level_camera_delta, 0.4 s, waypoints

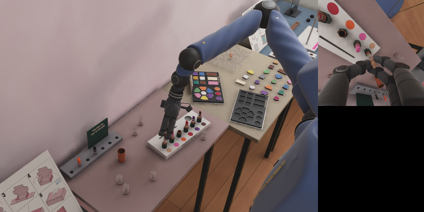R 71 1107 1069, -20 94 -27, -4 -29 -96, 0, tips 0 -10 175, 15 15 178, -15 0 174. Camera 1211, 3 66 75, 100 -4 0

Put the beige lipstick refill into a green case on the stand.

R500506500t500519491i500474488m500492496
